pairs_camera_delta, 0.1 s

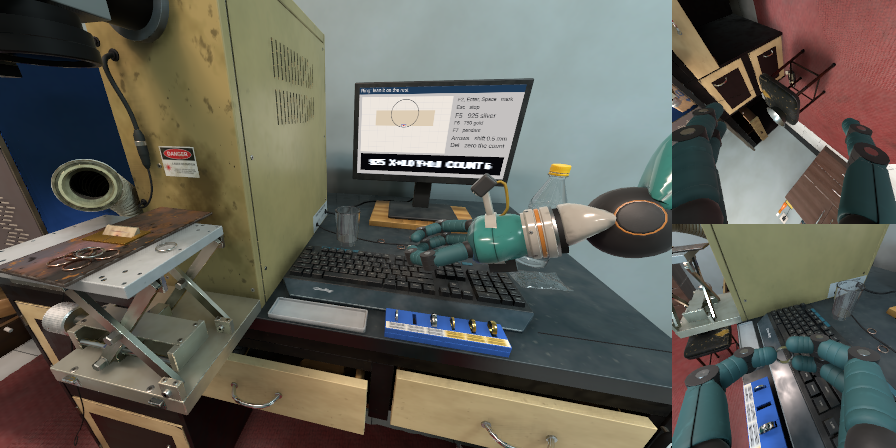R 114 37 401, -79 16 59, 52 -31 79, 11, tips 0 -16 130, 12 10 129, -12 15 131. L -258 519 -90, -40 24 88, -26 89 -37, 126, tips 0 75 145, 12 -74 147, -12 -74 147. Base. Head -34 23. Camera 1056, 0 -92 -39

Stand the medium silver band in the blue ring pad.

R: position x=+4 y=+13 z=-11 rotation rx=+5.0 ry=-6.3 rz=-4.3 grip=-11 thumb thumb_x=+0 thumb_y=+3 thumb_z=-2 index index_x=+0 index_y=+0 index_z=+0 middle middle_x=+0 middle_y=-5 middle_z=-2 | base forward=+0 left=+0 turn_left=+0.0
